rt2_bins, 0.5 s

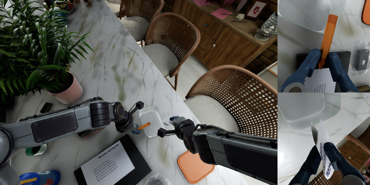R 369 -174 151, 58 5 -81, 77 29 57, 2. L 350 -5 142, -14 -41 -90, -90 -33 29, 12. Base. Camera 226 -6 680, 49 -4 -87, -8 -100 0

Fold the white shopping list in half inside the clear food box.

0 128 128 128 128 128 128 239 128 128 128 128 128 128 255 140 114 105
